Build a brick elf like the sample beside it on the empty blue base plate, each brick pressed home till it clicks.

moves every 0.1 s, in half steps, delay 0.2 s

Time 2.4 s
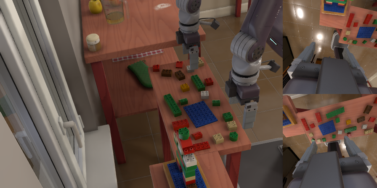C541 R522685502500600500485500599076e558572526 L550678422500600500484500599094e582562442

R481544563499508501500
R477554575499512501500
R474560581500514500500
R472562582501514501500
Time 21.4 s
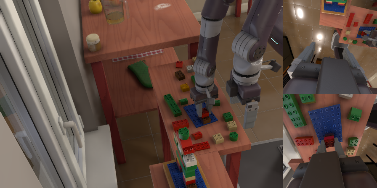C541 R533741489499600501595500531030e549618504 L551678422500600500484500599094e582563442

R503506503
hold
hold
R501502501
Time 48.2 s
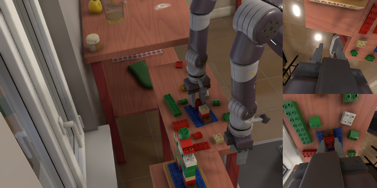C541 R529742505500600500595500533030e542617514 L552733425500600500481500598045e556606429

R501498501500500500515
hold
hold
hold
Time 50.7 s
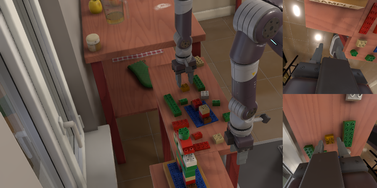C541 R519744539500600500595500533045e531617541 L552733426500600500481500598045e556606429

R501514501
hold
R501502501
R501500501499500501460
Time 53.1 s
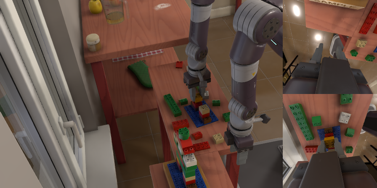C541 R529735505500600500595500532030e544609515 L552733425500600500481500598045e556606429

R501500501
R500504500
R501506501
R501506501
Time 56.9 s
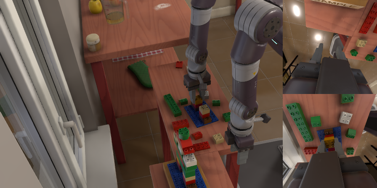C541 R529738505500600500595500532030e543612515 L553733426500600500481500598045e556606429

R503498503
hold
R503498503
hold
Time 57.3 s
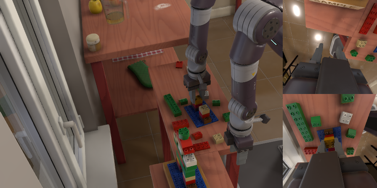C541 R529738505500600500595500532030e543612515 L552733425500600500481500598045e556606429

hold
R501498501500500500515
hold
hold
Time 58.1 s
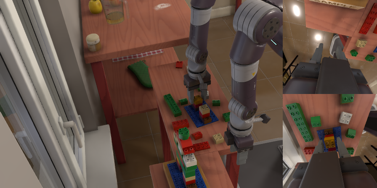C541 R529737505500600500595500532045e543612515 L552733425500600500481500598045e556606429

R490464534500502500500
R479464563
R473476584500504500500
R476492595500504500500
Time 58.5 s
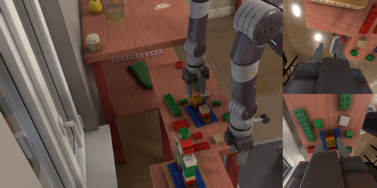C541 R526730512500600500595500531045e542605521 L552733425500600500481500598045e556606429

R494506600500504500500
R517514598500504500500
R540520588500504500500
R552526575500504500500
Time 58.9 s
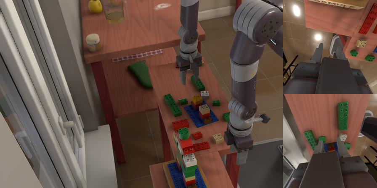C541 R525731532500600500596500528045e536604536 L552733425500600500481500598045e556606429

R547534555
R534538537500502500500
R517532519
R505522506501502501500
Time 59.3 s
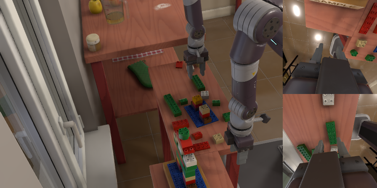C541 R534738544500600499596500526045e534610545 L552733426500600500481500598045e556606429

R503512500
R503502500
hold
hold
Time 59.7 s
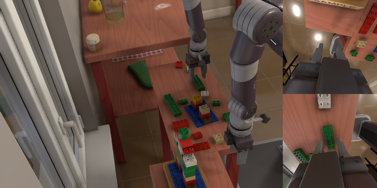C541 R534741545500600500597500525045e533614545 L552733425500600500481500598045e556606429

R501510501
R501520501
R501524501
R501524501
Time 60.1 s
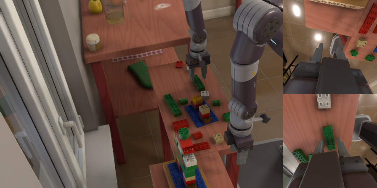C541 R535743545500600500597500525045e533615545 L552733426500600500481500598045e556606429

R503520500500500500500
R503514500
R500506500
hold
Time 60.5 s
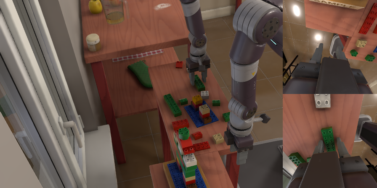C541 R535748545500600500597500525045e532621545 L552733426500600500481500598045e556606429

hold
R501500501500500500460
R501500501500500500460
R501498501500500500460
R503498500500500500490
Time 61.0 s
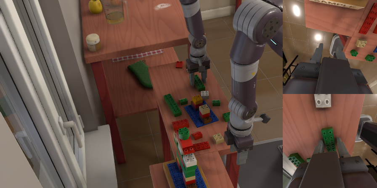C541 R534748545500600500597500525032e532621545 L552733426500600500481500598045e556606429

R503496500500500500490
R501484499500500500490
R502466493
R500446470500498500500
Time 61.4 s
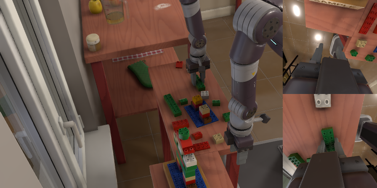C541 R535748545500600500597500525030e532621545 L552733426500600500481500598045e556606429

R498434445
R496432425500496500500
R497436413499496499500
R496448406499496499500
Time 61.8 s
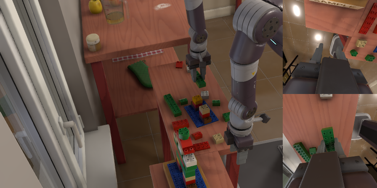C541 R534734534499600501596500527030e537607535 L552733426500600500481500598045e556606429

R493462401500496500500
R492478396500496500500
R495492396500496500500
R496504409499496501500
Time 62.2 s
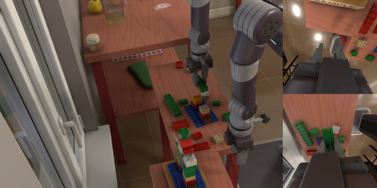C541 R533726513500600501595500530030e545600520 L552733425500600500481500598045e556606429

R498510429
R501516459497498500500
R499516484
R500510497
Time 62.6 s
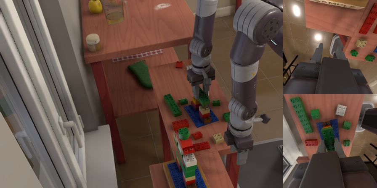C541 R532728498500600501595500532030e548604511 L552733425500600500481500598045e556606429

hold
hold
hold
R500502503
R500508503
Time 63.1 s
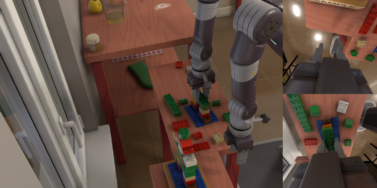C541 R532730497500600500595500532030e548605511 L552733425500600500481500598045e556606429

R500508503
R501508501
R503510503
R503512503
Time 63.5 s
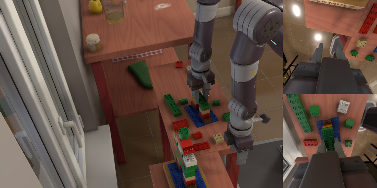C541 R531732497500600500595500532030e547607511 L552733425500600500481500598045e556606429

R503516503
R503520503
R503520503
R503524503
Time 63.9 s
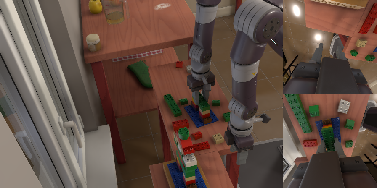C541 R531733497500600500595500532030e547608511 L553733425500600500481500598045e556606429

hold
hold
R503512503
R503500503
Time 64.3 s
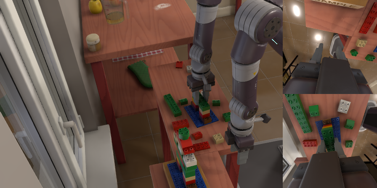C541 R531733497500600500595500532030e547609511 L553733426500600500481500598045e556606429

R503498503
hold
hold
hold
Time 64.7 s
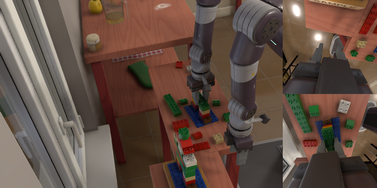C541 R531733497500600500595500532030e547608511 L552733425500600500481500598045e556606429

hold
R499498501500500500514
hold
R501498501
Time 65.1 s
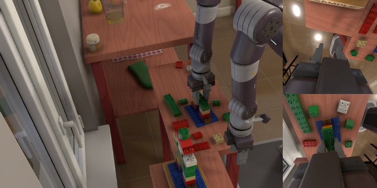C541 R532733497500600500595500532032e547608511 L552733425500600500481500598045e556606429

hold
R503496503
R503484503
R504468502
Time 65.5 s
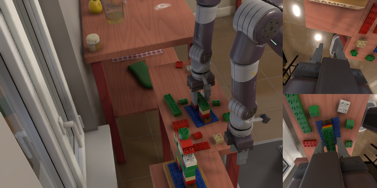C541 R532732497500600500595500532044e547608511 L552733425500600500481500598045e556606429

R517446495500502500500
R536434489500506500500
R563468480500508500500
R585516471500508500497
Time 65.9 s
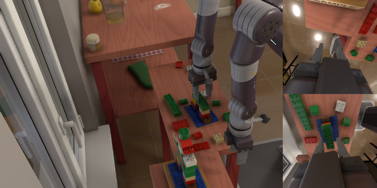C541 R534724496500600500595500531044e550602511 L552733425500600500481500598045e556606429

R588548469501508499500
R579560471499508499500
R559566482499508499500
R536564492500506500500
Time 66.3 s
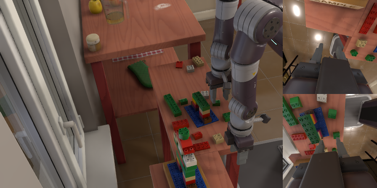C541 R550728490500600501597500525041e559601503 L553733425500600500481500598045e556606429

R519548497499504501500
R507530499499502501500
R501514501
hold
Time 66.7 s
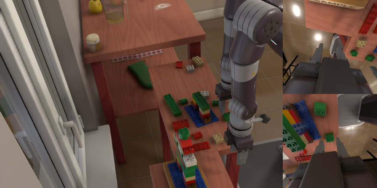C541 R557741488500600500598500521041e563614497 L552733425500600500481500598045e556606429

hold
R501510501
R501520501
R503526503
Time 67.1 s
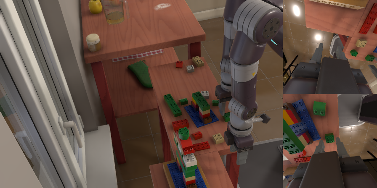C541 R557742488500600500598500521041e563615496 L552733425500600500481500598045e556606429

R501524501e492524488 Le501500501
R501520501
R501514501
hold
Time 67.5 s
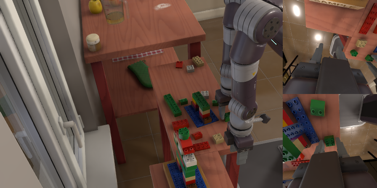C541 R557747488500600500598500521041e562620495 L552733425500600500481500598045e556606429

R501502501
hold
hold
R501498501500500500460
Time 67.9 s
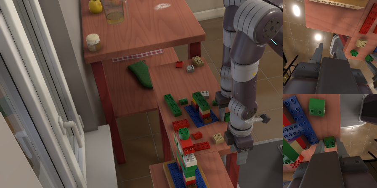C541 R557749488500600500598500521041e562622495 L552733425500600500481500598045e556606429

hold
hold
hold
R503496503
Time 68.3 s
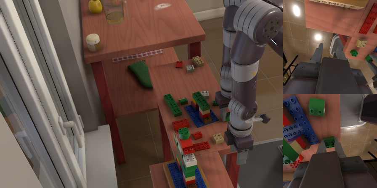C541 R557749488500600500598500521030e562622495 L552733425500600500481500598045e556606429

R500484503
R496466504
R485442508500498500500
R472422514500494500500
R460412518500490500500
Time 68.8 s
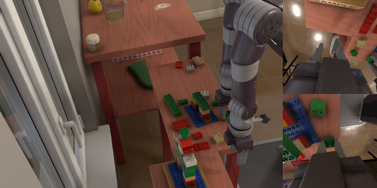C541 R557745488500600500598500521030e562618495 L552733425500600500481500598045e556606429

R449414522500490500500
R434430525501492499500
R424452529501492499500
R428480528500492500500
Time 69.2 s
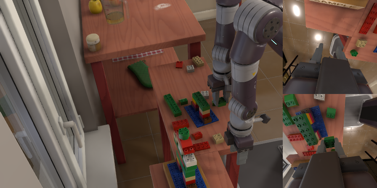C541 R547726492500600499596500528030e556599505 L552733425500600500481500598045e556606429

R441504524501494501500
R465516515501496501500
R487516506
R500510503
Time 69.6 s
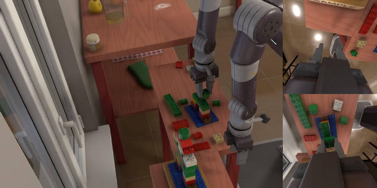C541 R532723497501600500595499532030e549600511 L552733425500600500481500598045e557606429

R501502501
hold
hold
R501504501
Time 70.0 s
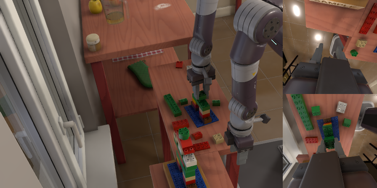C541 R532725497500600500595500533030e548601511 L552733425500600500481500598045e557606429

R501506501
R501508501
R501508501
R501510501
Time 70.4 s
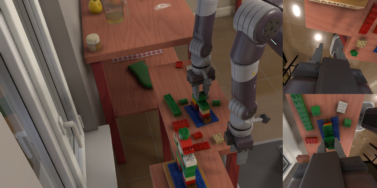C541 R532727497500600500595500533030e548602511 L552733425500600500481500598045e557606429

R501510501
R501514501
R501516501
R501518501
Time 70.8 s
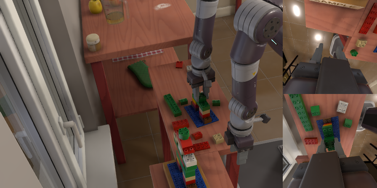C541 R532728497500600500595500533030e548604511 L553733425500600500481500598045e556606429

R501516501
R501508501
R501500501
R503498503
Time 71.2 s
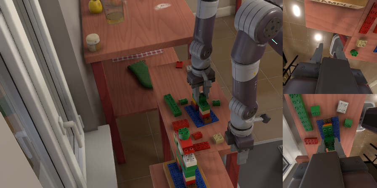C541 R532728497500600500595500533030e548604511 L553733425500600500481500598045e556606429

R503498503
hold
hold
R503498503500500500514
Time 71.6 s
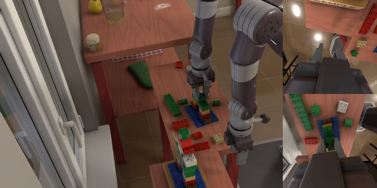C541 R532728497500600500595500533030e548604511 L552733425500600500481500598045e557606429

hold
R501498501
hold
R501496501
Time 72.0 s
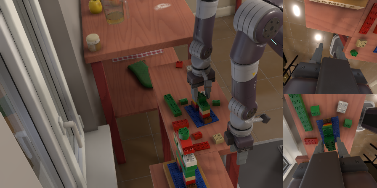C541 R532728497500600500595500533044e548604511 L552733425500600500481500598045e557606429

R501486501
R503472503499502501500
R512450510499508501500
R527438524500516500500
R548454540501522499500
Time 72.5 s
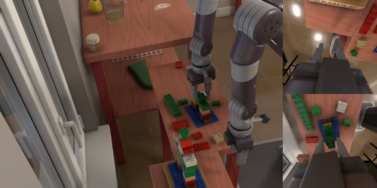C541 R533722498500600500595501530044e549598512 L552733425500600500481500598045e557606429

R565484554501524499497
R564524553500526500500
R550558543500526500500
R533576530501524499500
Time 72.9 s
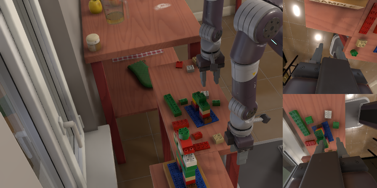C541 R543717506500600500599500515041e553590515 L553733425500600500481500598045e557606429

R520580517500522500500
R512572510500520500500
R508558506500516500500
R503538503499510501500
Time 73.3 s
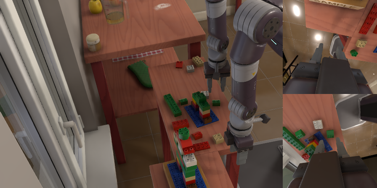C541 R549735512500600501600500496041e549608511 L552733425500600500481500598045e556606429

R501520501499506501500
R501508501
hold
hold
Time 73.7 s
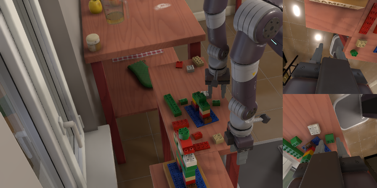C541 R550741512500600500599500490041e549614511 L552733425500600500481500598045e557606429

hold
R501510501
R500520503
R500524503
R501524501
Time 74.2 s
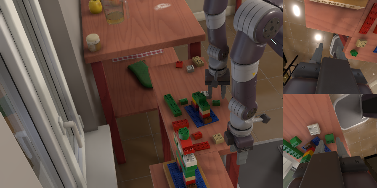C541 R550743512500600500600500490041e548616511 L552733425500600500481500598045e557606429

R503520503
R501514501
R501508501
hold
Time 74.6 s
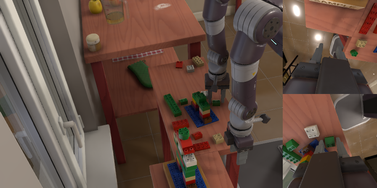C541 R549748512500600500600500490041e548621510 L552733425500600500481500598045e557606429

hold
R501498501500498500460
hold
hold
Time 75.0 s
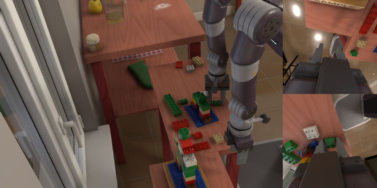C541 R549748512500600500600500490040e548621510 L552733425500600500481500598045e556606429

hold
R501496501
R500484503
R497466506
